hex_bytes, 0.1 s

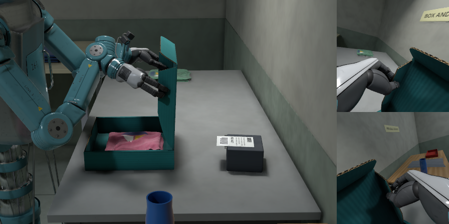R -21 426 1332, 84 51 20, 24 -1 -97, 0, tips 20 45 121, 22 61 125, 3 58 123. L -20 426 1584, 85 50 -13, -15 1 -99, 0, tips 18 -44 122, 21 -58 126, 3 -55 124. Base. Camera 681, 0 35 94, 100 1 0

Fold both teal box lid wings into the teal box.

7F781A7F3800800800FFF8008008008008008008008008008037E67F07D57F9806FFF800800800800800800800800800800800800
